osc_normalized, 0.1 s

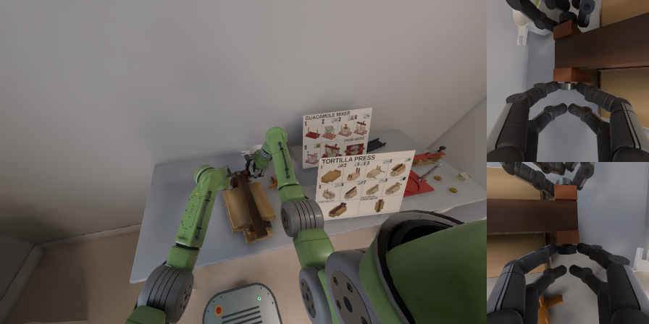R 603 -172 93, 14 32 -94, 98 6 17, 28, tips 18 -22 147, 18 21 147, -18 9 143, -18 -10 143. L 593 -43 91, 54 -27 -80, -83 -6 -55, 24, tips 18 19 145, 18 -21 147, -18 -8 142, -18 8 142. Base. Camera 111 -17 730, 66 -15 -74, -22 -98 0

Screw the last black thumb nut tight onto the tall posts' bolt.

[-0.003, 0.002, -0.001, 0.014, -0.221, -0.001, 0.41, 0.000, 0.007, -0.002, 0.000, 0.000, 0.000, 0.000, 0.010, 0.005, 0.000, -0.009, 0.003, -0.003, 0.000, 0.001, -0.019, 0.243, 0.001, 0.54, 0.000, 0.000, 0.000, 0.000, 0.000, 0.000, 0.000, 0.000, 0.000, 0.000, 0.000, 0.000, 0.000, 0.000, 0.000]
